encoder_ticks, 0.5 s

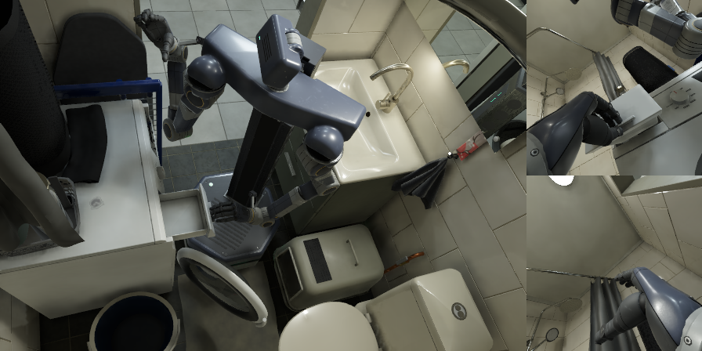R joints 90 20 28 136 131 -57 20, 141 -346 1332, 82 40 41, -15 -54 83, 96, tips 15 -12 123, 21 106 124, 4 106 125, -13 107 122, -28 104 102. L joints -35 -24 -3 62 -12 80 7, 252 -15 746, 63 -76 -17, -11 13 -99, 3, tips 16 -36 125, 24 -54 125, 5 -55 125, -13 -55 122, -28 -52 109. Torso joints 540. Camera 842 187 2171, -51 -7 -86, -48 85 21
3077,2280,2369,3595,3540,1401,2274,96,15,-12,123,21,106,124,4,106,125,-13,107,122,-28,104,102,1652,1774,2016,2750,1912,2962,2131,3,16,-36,125,24,-54,125,5,-55,125,-13,-55,122,-28,-52,109,540

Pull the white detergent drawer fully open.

3077,2280,2369,3595,3540,1401,2274,96,15,-12,123,21,106,124,4,106,125,-13,107,122,-28,104,102,1652,1769,2018,2748,1911,2969,2131,14,16,-29,125,24,-62,125,5,-62,125,-13,-62,122,-28,-61,109,540
